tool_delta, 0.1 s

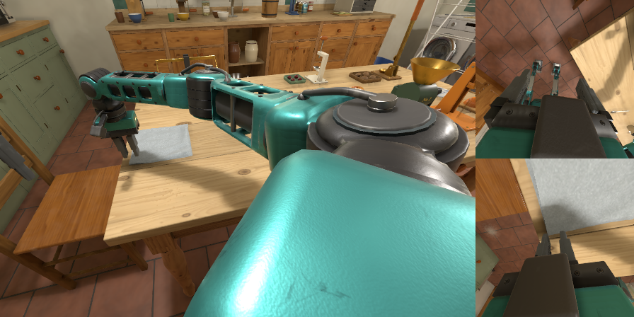R -329 394 474, 0 100 0, 97 0 26, 21. L -335 204 158, 0 100 0, 50 0 87, 94. Camera 446, 0 67 75, 100 0 0

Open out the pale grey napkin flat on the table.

R500500505500500500500 L500500500
